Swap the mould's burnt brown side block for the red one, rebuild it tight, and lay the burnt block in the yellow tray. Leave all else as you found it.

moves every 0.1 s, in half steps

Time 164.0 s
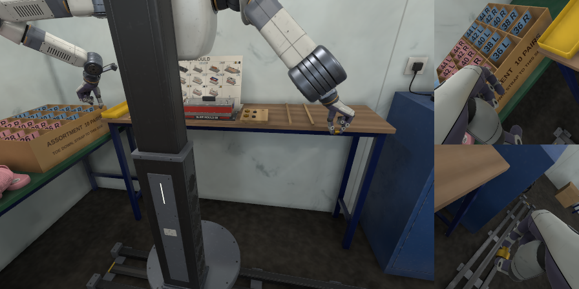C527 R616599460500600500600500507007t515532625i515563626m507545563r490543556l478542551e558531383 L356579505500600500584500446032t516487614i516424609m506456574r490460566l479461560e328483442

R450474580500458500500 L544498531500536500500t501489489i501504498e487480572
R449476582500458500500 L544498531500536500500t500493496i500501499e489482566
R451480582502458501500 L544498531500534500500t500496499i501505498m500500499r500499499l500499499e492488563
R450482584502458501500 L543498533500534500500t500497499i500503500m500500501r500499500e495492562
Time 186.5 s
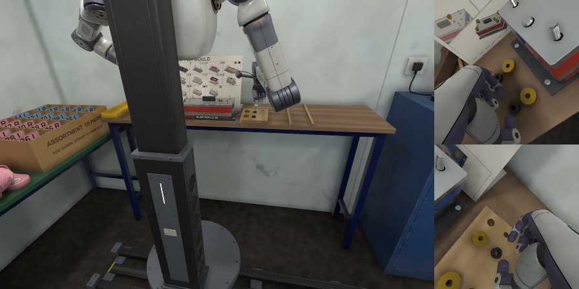C527 R548599538499599486511514598018t517523607i517570608m506543574r490540566l479539559e555557439 L431604542496599486473486405018t517476606i517430607m506456574r490460566l479461560e358505522

hold
hold
R500500500
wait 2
R500510500 L500510500
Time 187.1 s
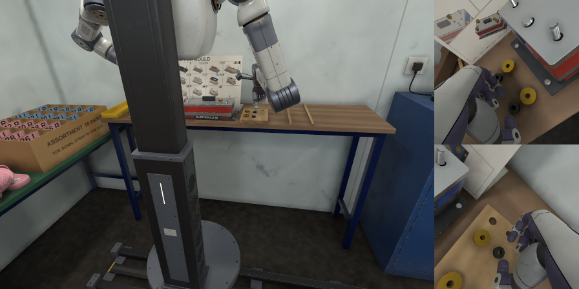C527 R548600538499599486511514598018t517523607i517570608m506543574r490540566l479539559e555557439 L431604542496599486473486405018t517476606i517430607m506456574r490460566l479461560e358505522

R500526500 L501526498
R501536498 L501536498
R501534498 L498536499e514518503
R498524499 L500524500
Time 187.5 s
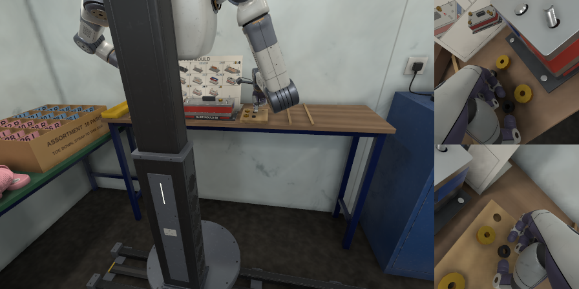C527 R548606538499599486511514598018t517523607i517570607m506543574r490540566l479539559e554557438 L431610542496599486473486405018t517476606i517430607m506456574r490460566l479461560e360508523

R498512499 L500512500
hold
R499510497t500501500 Lt500499500i499499503
Rt501512500i501490502 Lt501488500i501510502
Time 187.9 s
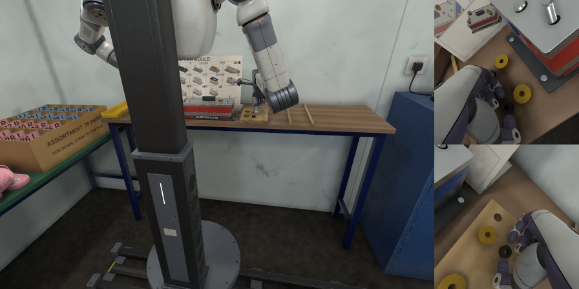C527 R548606538499599487511513599017t517524607i517569606m506543574r490540566l479539559e554557438 L431611542497599488473487405017t517476606i517431606m506456574r490460566l479461560e360508523

Rt500503499i500499501m500500499r500500499
Rt500504498i500497500m500500497r500500497l500500497 Lt500499499i500500501m500500499l500499499
Rt500502498i500499499m500500497l501500497 Lt500499498i500500499m500500497r500500497l501500497
Rm500500497r500500497 Ll501500497
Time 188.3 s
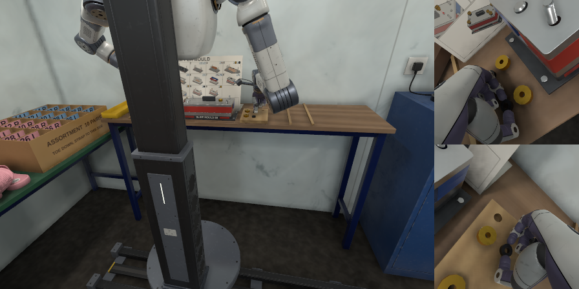C527 R548607538499599487511513599008t517531605i518564605m506543572r490540564l479539557e554557438 L431611542497599488473487405008t517469606i518436606m506456573r490460565l479461559e360508523

Ri500498501m500500497r500500497l501501498 Lm500500497r500500497l501500497
Rt501502500i500498501m500500497r500500497l501500498 Lt500498499i500503501m500500497r500500497l501500497
Rm500500497r500500497l500500498 Lm500500497r500500497
R499498496i500498501m500500497r500500497l500500498 L498498495m500500497r500500497l500500498
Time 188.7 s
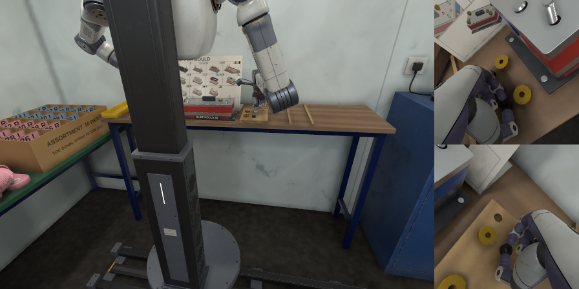C527 R548607538499599487511513599005t518532605i518563606m506543568r490540560l479540555e554557438 L431611543497599487473487405006t517468605i518437605m506456569r490460561l480461555e360508523

R499482497497498501500t500502500i500497501m500500497l500500498 L498484495t500497500m500500497r500500497l500500498
R499456497500496500500m500500497r500501498l500501498 L499460497499504502500i500503500m500500497l500499498
R500426500500492500500t500504499i501496499m500501498 L500434500500508500500t501496499i501504499m500500497r500499498
R497408501500488500500i501496498m500501498l500501499 L500414500500510500500m500500497l500499499e473442499
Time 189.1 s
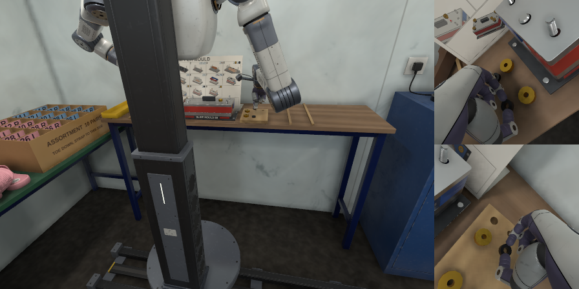C527 R547599537499599486508514599005t518532606i518562607m506544565r490540558l479541552e556556439 L431604542496599487470486405005t517467606i518438607m506456565r491460558l479460553e357504522

R492396504500486500500i501496498r499501499l500501499 L500402500500512500500m500499498r499499499l500499499
R468408512500486500500t500505498m500501499 L513400498499514502500i500504498r499499499
R438434524498486499500r500501499 L532408495497516501500m500499499l500499499
R411464534497484501500i500496498r500501499 L558432493498516499500t500495498r500499499e527468531
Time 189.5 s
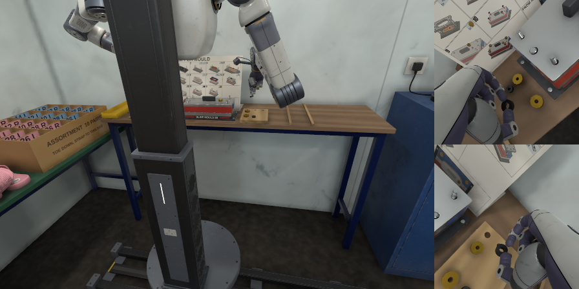C527 R542581540501599486499514599001t518536605i519559606m506545563r490541557l478542551e559555446 L433584541494599487462486409006t518468606i518438607m506455563r490458557l479459552e353493522

R398486540499486502500i500498500r500502499 L582464491500516500500
R396498539500486500500 L598488489500514500500
R421502531500490500500t500497502i500502502m500498511r500498510l501497508 L581498489500510500500
R460500515t500500501i500499501m500498509r500498508l501498507 L543500494
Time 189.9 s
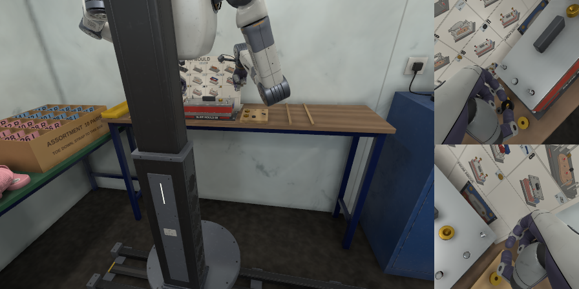C527 R523579547502599486489514598000t518537605i519558606m506544566r490542558l479540553e551556457 L450580539493599488453486413006t518468606i518438607m506455563r490458556l478459551e365494532

Rt500498501i500501501m500499508r500498508l500499506
Rt500499501i500500501r500500502l500500502
R501500498500500500500t500495501i499505501r500500502
R513500492t499488501i498512500m500501501
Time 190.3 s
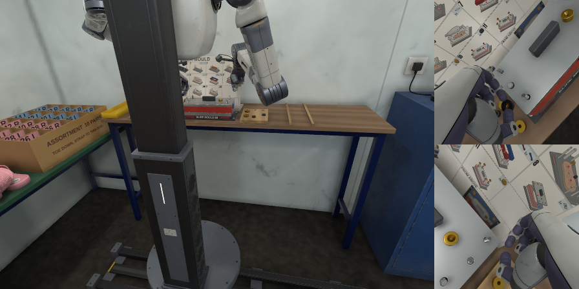C527 R521579547502599486489514598001t518535606i519559608m506543573r490540566l479539559e550557458 L451580539493599488453486413006t518468606i518438607m506455563r490458556l478459551e367494532

R532500482
R557500467500502500500
R574500455
R585500448500502500500
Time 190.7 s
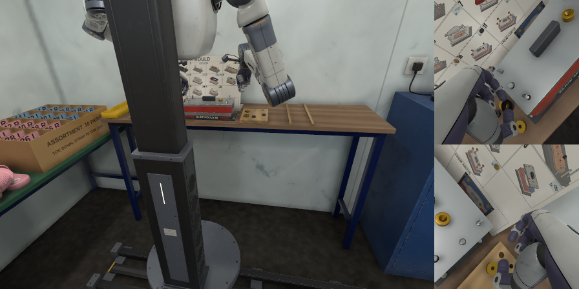C527 R531579542502599486490514598018t517524607i517570607m506544574r490540566l479539559e556555451 L451580539493599488453486413006t518468606i518438607m506455563r490458556l478459551e367494532

R589500447
R589502447500502500500
R587504447
R577524451500502500500
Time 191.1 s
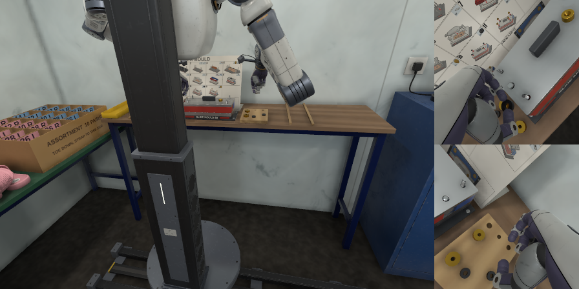C527 R549580531502599486491514599018t517524607i517570607m506544574r490540566l479539559e566551436 L451580539493599488453486413006t518468606i518438607m506455563r490458556l478459551e367494532

R562550463500502500500
R538574478
R516586491500502500500
R503576499500502500500
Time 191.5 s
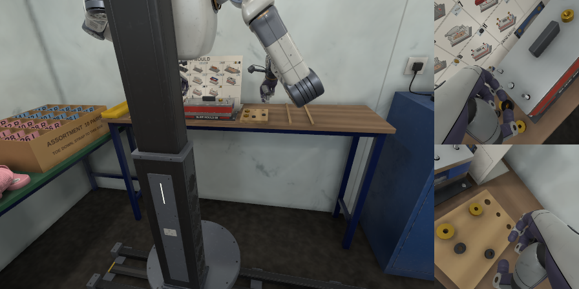C527 R557592526501599486492514599018t517524607i517570607m506544574r490540566l479539559e567549428 L451580539493599488453486413006t518468606i518438607m506455563r490458556l478459551e367494532

R500560500 L500500500
R500532500
hold
R500502500 Lt500496499i501505498r500499499
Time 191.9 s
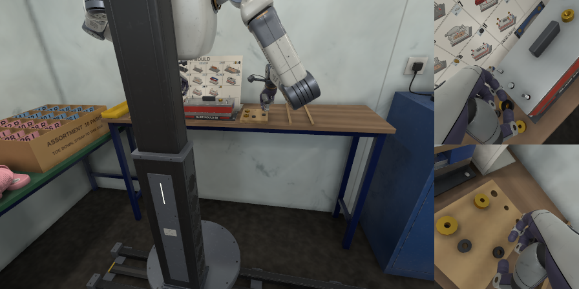C527 R557600526501599486493514599018t517524607i517570607m506544574r490540566l479539559e565550427 L451580539493599488453486413006t518468606i518438607m506455563r490458556l478459551e367494532

hold
hold
R500516500
R500532500500502500500
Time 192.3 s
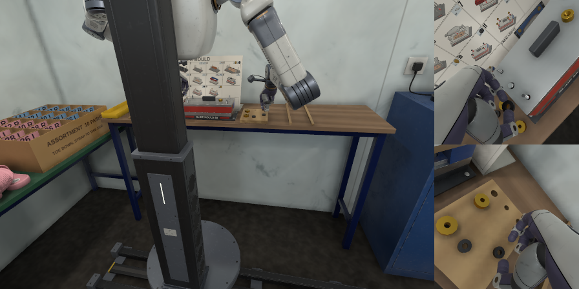C527 R557601526501599486493514599018t517524607i517570607m506544574r490540566l479539559e565551427 L451580539493599488453486413006t518468607i518439607m506455563r490457556l478459551e367494532

R498540499
R498534499e484510498
R500520500
hold
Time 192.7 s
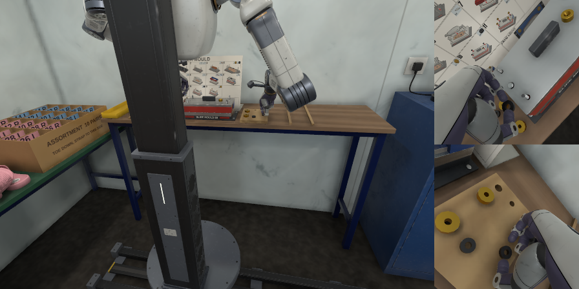C527 R557606526501599487494513599017t517524607i517569606m506544574r490540566l479539559e562552427 L451580539493599488453486413006t518468607i518439607m506455563r490457556l478459551e367494532

Rt501511499i501490502
hold
Rt500505500i500500502
Rt500500499i500502500m500500499r500500498l500500499
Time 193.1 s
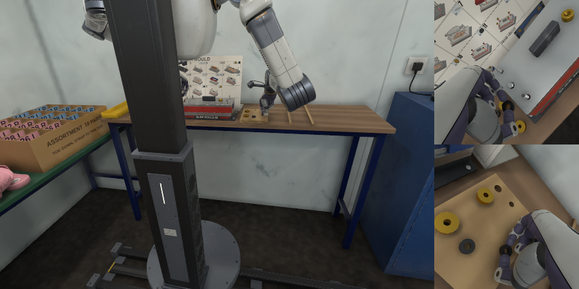C527 R557606527501599487494513599006t517531607i518562606m506544574r490540566l479539559e562552427 L451580539493599488453486413006t518468607i518439607m506455563r490457556l478459551e367494532

Rt500501498i500501500m500500497r500500497l501500497
Rr500500497
R499500497t500503499i500498501m500500497r500500497l501501497 L504500501
R499484496i500498501m500500497r500500497
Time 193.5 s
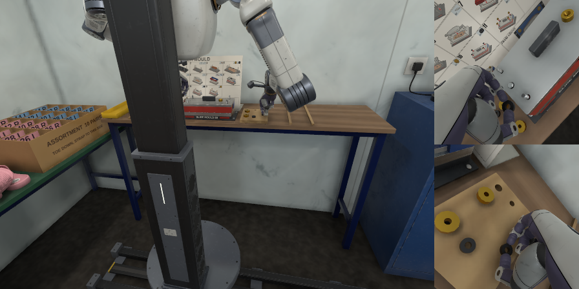C527 R557607526501599487494513599006t517532605i518563606m506544571r490540563l479539556e562552427 L451580539493599488453486413006t518468607i518439607m506455563r490457556l478459551e367494532

R499456497498498499500i500497500m500500497r500500497l500500498 L508500501
R500424500t500503499i500496499m500500497r500500497l500500498 L509498499500502500500
R497404503500496500500m500500497l500500498 L511498498
R492394505500496500500t501504499m500500497r500501497l500501498 L511500498500502500500
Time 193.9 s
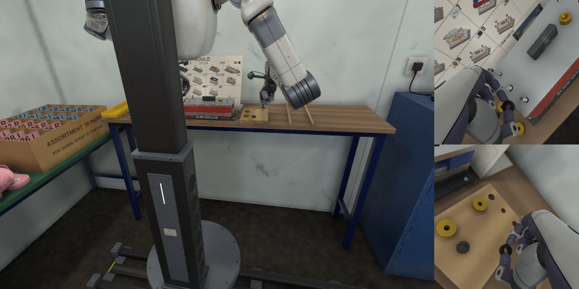C527 R557594526501599486492514599005t517533606i518562607m506544567r490540559l479540553e566550427 L453579539493599488452486413006t518468607i518439607m506455563r490457556l478459551e368494533

R468408518500496500500m500500497l500501498 L513502498500502500500
R438436535500496500500i501496499m500500497 L515502499
R412466549499496502500i501496498m500501498r499501499l500501499 L515502499500502500500
R403486556499496502500 L513504498500504500500
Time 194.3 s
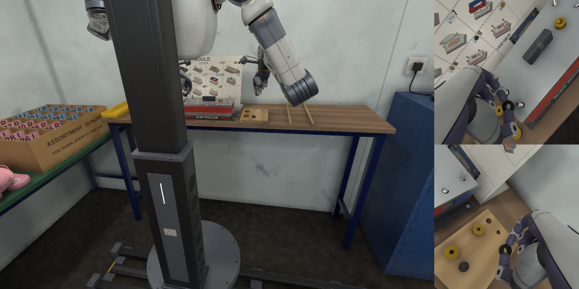C527 R547580532502599487490513599005t518533606i518562607m506544563r490541557l478541551e566551437 L456580539493599488451486414006t518468607i518439607m506455563r490457556l478459551e371495535

R398496559498496499500 L511508500
R399500557500496500500t500505498r500501499 L509510499
R399500555500496500500 L506510500500502500500
R404500554500496500500 L504508499
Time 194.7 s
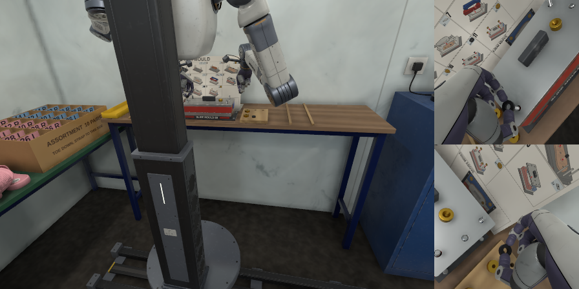C527 R527580543502599486487514598006t518533606i518562607m506545563r490542556l478542551e555556453 L458581539493599488450486415006t518468607i518439607m506455563r490457556l478459551e373497535

R420506545502496501500 L500508500
R447520530 L500506500
R472522513 L500504500
R490514505500500500500
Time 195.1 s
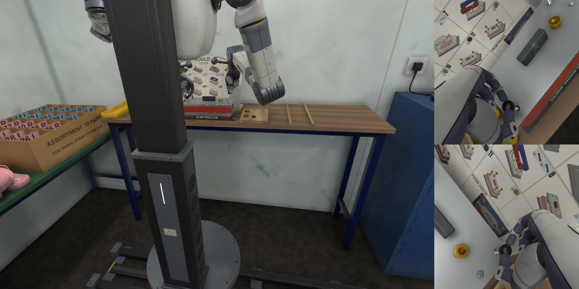C527 R515582550502599486485514598006t518533606i518562607m506545563r490542556l478542551e547557460 L458583539493599488449486415006t518468607i518439607m506455563r490457556l478459551e373497535

hold
hold
Lt500495497
L500502500498500499500
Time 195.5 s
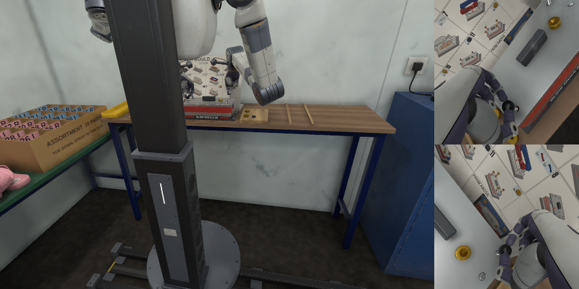C527 R514583550502599486485514598006t518533606i518562607m506545563r490542556l478542551e547557460 L458583539493599488449486415006t518468607i518439607m506455563r490457556l478459551e373497535

R503504499 L498504499493500495500
R505508498 L497506501488500491500
R503512499 L497506503485500488500
R500512500 L497508503483500488500e479488492
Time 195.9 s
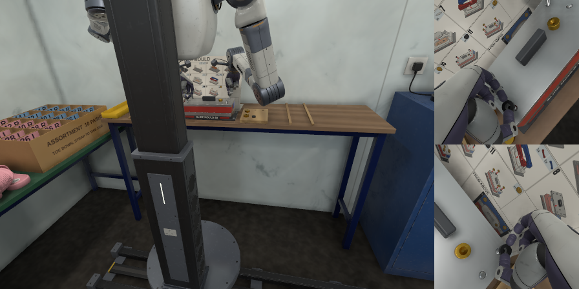C527 R515584550502599486485514598006t518533606i518562607m506545563r490542556l478542551e547557460 L458584538497598481449483416006t518468607i518439607m506455563r490457556l478459551e370497534

R498516499 L497508503489500490500
R500518500 L497512501495500496500
R500520500 L501516498
R502518501 L501518498
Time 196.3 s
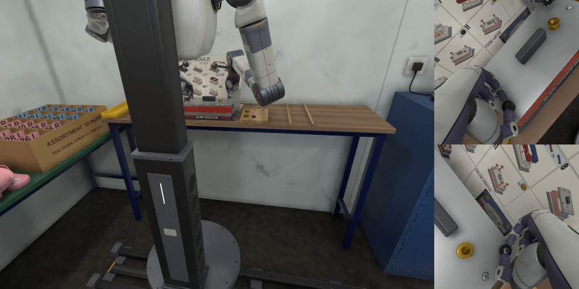C527 R515588550502599486485514598006t518533606i518562607m506545563r490542556l478542551e547557459 L457586539501597476448481417006t517468607i518439607m506455563r490457556l478459551e369497533

L500518500
R500504500 L500518500
hold
hold
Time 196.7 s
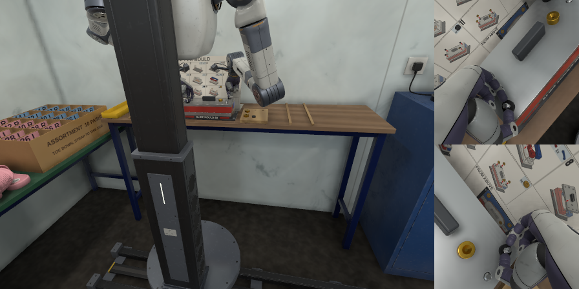C527 R515589550502599486485514598006t518533606i518562607m506545563r490542556l478542551e547558458 L458589538501597476448480417006t517468607i518439607m506455563r490457556l478459551e370499533

hold
Rt500503499 Lt500496498i500502499
Rt500501500i500499500 Lt500499500i500501500
Rt500499500i500501500 Lt500501500i500499500
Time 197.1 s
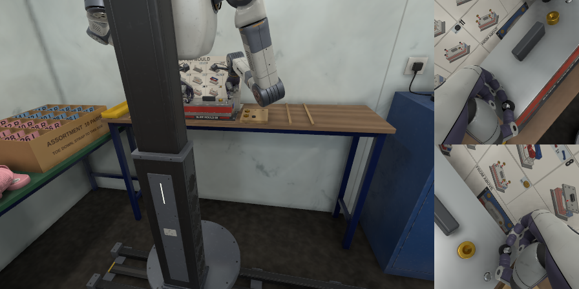C527 R515589550502599486485514598006t518532607i518562607m506545563r490542556l478542551e547558458 L458589538501597476448481417006t517468607i518439607m506455563r490457556l478459551e370499533

Rt500496501i500504500 Lt500504500i500497500
Rt500494500i500505500 Lt500506500i500494500
Rm500499504r500498502l500499502 Li499495501m500501505r500502504l500500503
Ri499502500m500500506r500498506l500499503 Lm500501506r500501504l500501503
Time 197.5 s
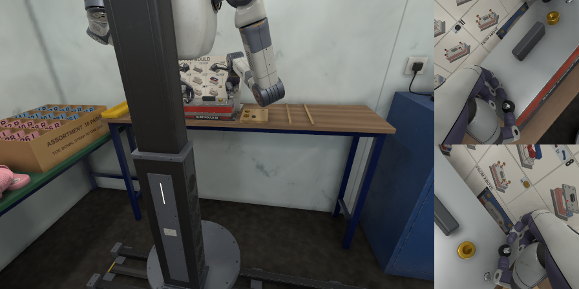C527 R515589550502599486485514598013t518527607i518567607m506545564r490542557l478541552e547558458 L458589538501597476448481417014t517474607i518434607m506455564r490458557l478459552e370499533

Ri499501501m500500506l501497504 Li499498500m500500506r500502507l501502506
R500496500t499499500m500500506l501499505 L500498500t500500499i500498500m500500506
R500476500500504500500m500499505r500500502 L500480500502496501500m500500505r500500503l500500503
R503454497500508500500t499497500i499502500r500500502l500500503 L497458503503494503500t500502499i500498500r500500502l500500502
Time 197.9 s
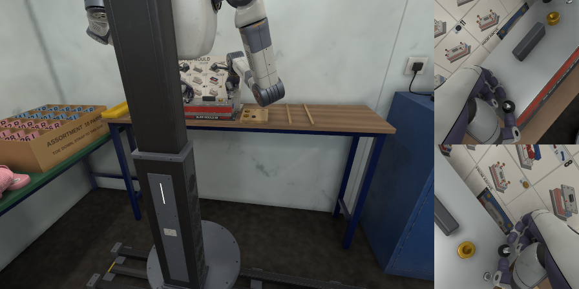C527 R515588550502599486486514598014t517526607i517568608m506544572r490540562l479539557e547558459 L458588538501597477448481416015t518474606i517432607m506456572r490460563l479461557e369499533

R523444478500512500500i500502500r500500502e503500491 L484444515505490504500t499502500m500500502r500500502l500500502e485464501
R544450454500514500500m500500501r500500502l500500502 L465446532504486506500
R567470433500514500500r500500502 L442464553504486506500r500500501
R578488420500512500500 L427486565504488506500r500500501
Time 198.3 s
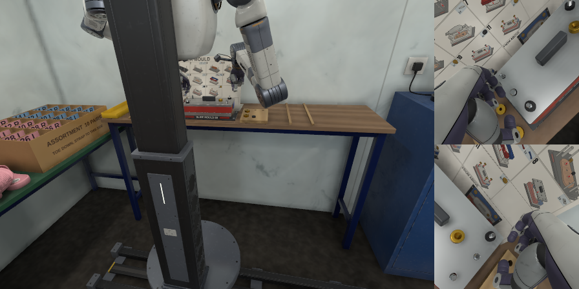C527 R522578542501599487495513599018t517524607i517570608m506544574r490540565l478539559e550557453 L451578544500598480456482412018t517476606i517430607m506456574r490460565l479461559e364491531

R585500414498510499500 L420504573504488506500e453480470
R582504415498510499500 L423518570505488504500e468484478
R577524424498512499500 L440548555507488505500
R566550435500512500500 L462580535506488506500
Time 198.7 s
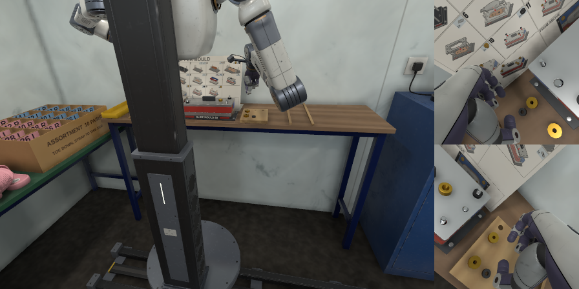C527 R538580526500599486502514599018t517524607i517570608m506544574r490540566l478539560e559554433 L437582558498599483464484408018t517476606i517430607m506456574r490460566l479461559e358489527

R540580459500512500500 L482598515504488506500
R519596482500510500500 L496600505505490504500
R504588495498508499500 L500580500503492503500e528550506
R500564500500506500500 L500558500503494503500e523534506
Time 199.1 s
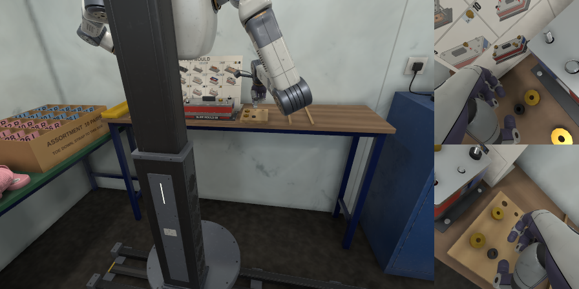C527 R544596520499599486509514599018t517524607i517570608m506544574r490540566l478539560e557554422 L434600560496599486471485405018t517476606i517430607m506456574r490460566l479461559e363501528

R500534500 L500530500
R500512500
hold
hold
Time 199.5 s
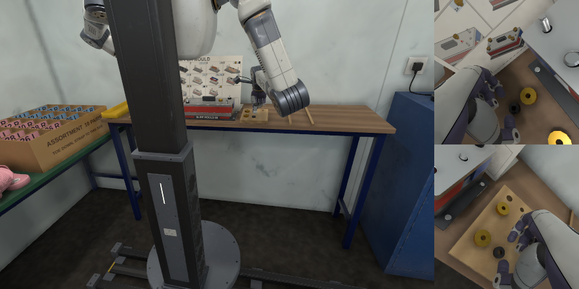C527 R544601520498599487511514599018t517524607i517570608m506544574r490540566l478539560e556554421 L434604560495599487473486405018t517476606i517430607m506456574r490460566l479461559e364503528

hold
hold
R500516500 L501516498501500498500
R498532499 L501532498
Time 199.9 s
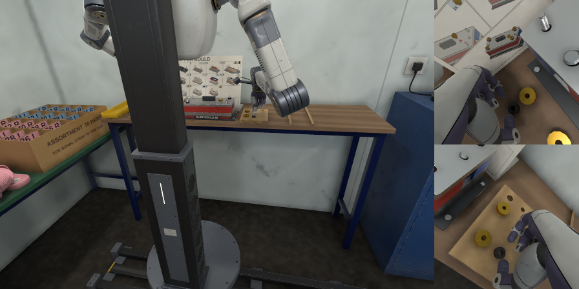C527 R544602520498599487511514599018t517524607i517570608m506544574r490540566l478539560e556554421 L434606560496599487472486405018t517476606i517430607m506456574r490460566l479461559e364504528

R499538497 L499540497
R500532500 L497532501
R500520500 L500520500
R499512497498500499500 L501510498
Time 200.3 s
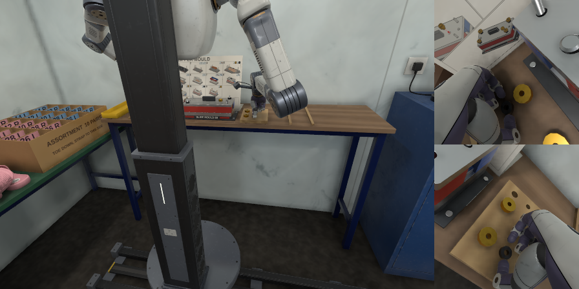C527 R544606520498599488511512599017t517524607i518568606m506544574r490540566l478539560e554555421 L434611560497599488473487405017t517476606i517431606m506456574r490460566l479461559e366507528

Rt501506500i500496502 Lt501494500i500504502
Rt501507500i500499501 Lt501493500i500501502
Rt500503499i500498501m500500499r500500499l501500499 Lt500497499i500501501m500500499r500500499l500500499
Rt500502498i500497500m500500497r500500497l501500497 Lt500498498i500502500m500500497r500500497l501500497
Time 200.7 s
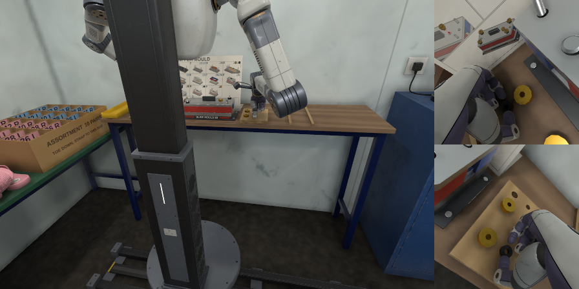C527 R544607521499599488511512599011t517529606i518566606m506544573r490540565l479539559e554555421 L434611560497599488473487405011t517471606i518433606m506456573r490460565l478461559e366508527

Lt500499499
Rt500502499m500500497r500500497l501500497 Li500503501m500500497r500500497l501500497
Rt500502500i500497501m500500497r500500497l501500498 Lt500498500i500503501m500500497r500500497l500500498
Rt500502500m500500497l500500498 Lm500500497r500500497l500500498
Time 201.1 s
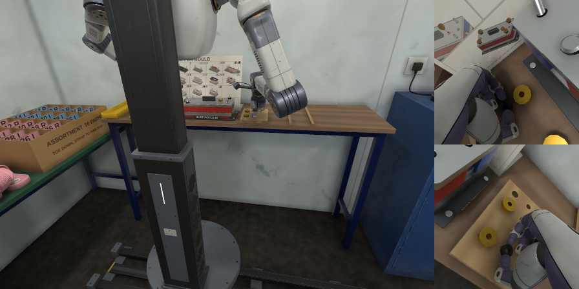C527 R544607521499599487511513599007t517531605i518563605m507544569r490540561l479539556e554555421 L435611560497599488473487405008t517469605i518436605m506456569r490460561l479460555e366508527

Rt500502500i500498501m500500497r500500497l500500498 Lt500498500i500502501m500500497r500500497l500500498
Rt500503500i500498501m500500497l500500498 Lt500498500i500502501m500500497r500500497l500499498
R499506496i500497501m500500497r500501497l500501498 L498504495m500500497l500499498
R499494496t501503499m500500497l500501498 L498492495t500498500i500503501m500500497r499499498l500499498
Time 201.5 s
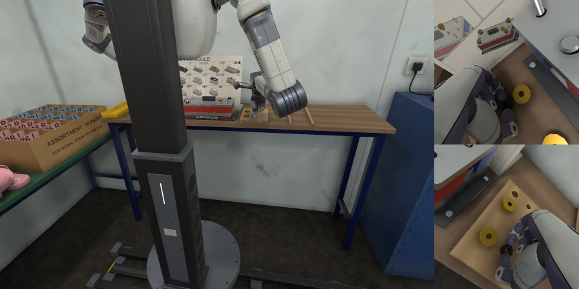C527 R544606520499599487511513599006t517532606i518562606m507544565r490541558l479540553e554555421 L434611560497599487473487405006t517467605i518437606m506456565r491460558l479459553e366508527

R499474496498498499500l500501498 L499474497497502501500m500500497
R499446497498494499500t501504499i501496499m500501498r500501499 L500448500498506499500t501497499i501504499m500499498r500499499l500499499e483458505
R500420500500490500500t500504499i501495498l500501499 L500424500500508500500t501496499r500499499l500499499
R496402501500488500500m500501499r500501499 L500406500500512500500t501496498
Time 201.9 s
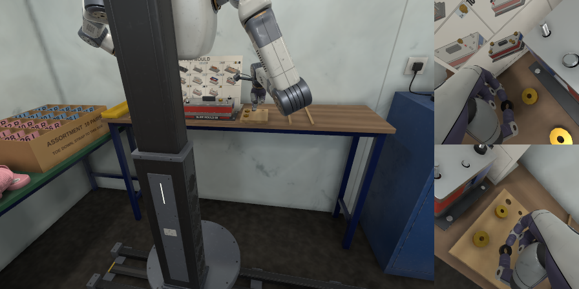C527 R544595520499599487506513599006t518532606i518562607m507545563r490542557l478541551e558554422 L434599560496599487469486406006t518468606i518438607m506455563r490459557l478458551e363501528

R486398503500486500500r499501499 L504400499500512500500i500504499r500499499
R457418512498486499500r499501499 L521402501500514500500r500498499e488442504
R427444520497484501500 L544414501498516499500e508446518
R403474527499484502500 L573446503497518501500
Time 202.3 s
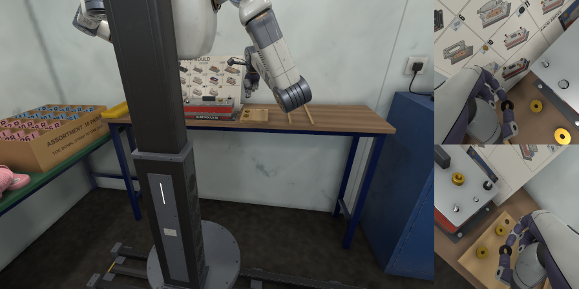C527 R533580522501599486496514599006t518532606i518562607m507545563r490542556l478542551e560554429 L440581560495599487459487410006t518468606i518438607m506455563r490457556l478458551e360490528

R396490528500486500500 L593476502499516502500
R395500526500488500500 L602494501500514500500
R404502523500488500500 L596502501500512500500e579510541
R430512517499490502500 L568514501500510500500e562510529
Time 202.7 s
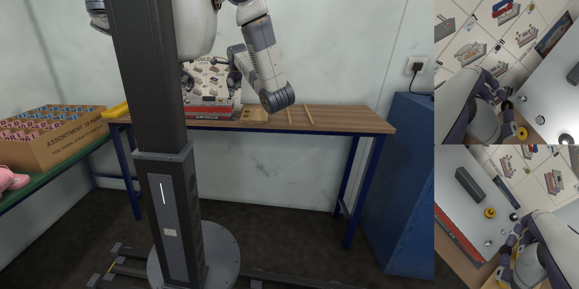C527 R514580527502599486488514598006t518532606i518562607m507545563r490542556l478542551e551558440 L459580560493599488451486414006t518468606i518438607m506455563r490457556l478458551e374490537

R456522510499492502500 L540522500500506500500
R482520504 L517520500t500495499i501505498
L506508500501502498500
R500500500502500501500
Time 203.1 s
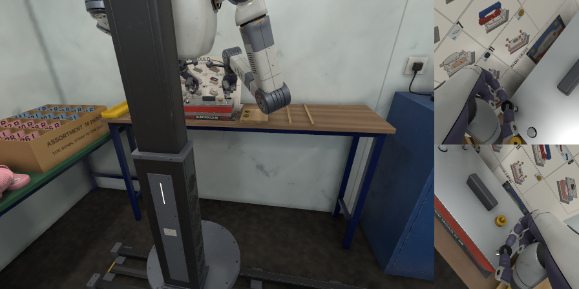C527 R510583528502599486485514598006t518532606i518562607m507545563r490542556l478542551e548559442 L462583560493599488449486415006t518468607i518438607m506455563r490457556l478458551e379492539

hold
hold
R503506499 L498506499
R503512499 L499510497
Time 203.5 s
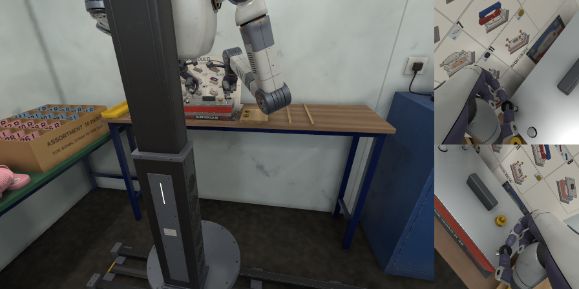C527 R510583528502599486485514598006t518532606i518562607m507545563r490542556l478542551e548559441 L462583560493599488449486415006t518468607i518439607m506455563r490457556l478458551e379492539

R503514499 L499514497
R500512500 L498512499
R500514500 L498516499
R500518500 L500518500
